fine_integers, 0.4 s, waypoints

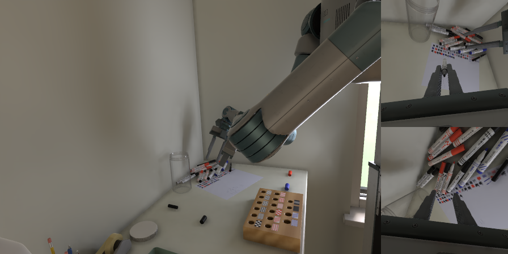R 516 -433 102, 42 28 -86, -89 -4 -45, 46. L 464 -241 156, 31 -55 -78, -39 -82 42, 15. Base. Camera 475 742 530, 12 -97 -21, -99 -11 -8
51633,-43314,10232,-19568,17518,-1772,4634,46392,-24116,15602,25194,-4112,5661,1537,0,0,0

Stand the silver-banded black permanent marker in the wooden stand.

45083,-49961,7514,-20686,21698,-812,4634,36304,-11451,17677,29118,-8455,1243,968,17,12,-8
